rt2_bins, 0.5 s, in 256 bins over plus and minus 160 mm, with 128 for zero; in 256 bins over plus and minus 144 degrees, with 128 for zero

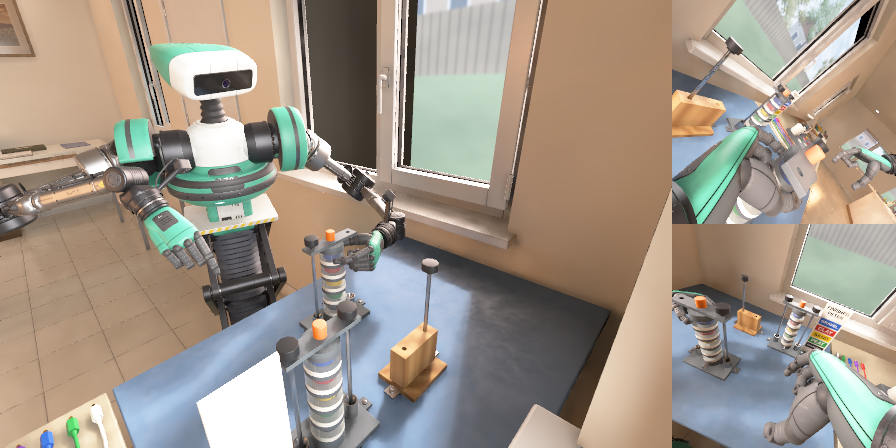R 416 -87 234, -10 31 -94, 94 34 1, 49, tips 15 3 124, 15 90 125, 6 44 75, -10 40 66, -22 39 59. L 437 196 192, -17 -98 -6, -99 17 2, 35, tips 15 -13 125, 15 -81 126, 7 -44 65, -10 -40 58, -21 -40 53. Base. Camera 1095 -56 583, -85 33 -41, 38 92 -5

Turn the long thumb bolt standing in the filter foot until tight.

0 128 128 128 128 128 128 126 128 128 128 128 128 128 128 128 128 128 128 128 128 128 128 129 128 131 128 128 127 202 129 128 128 128 128 128 128 127 126 128 127 127 128 127 127 128 128 128
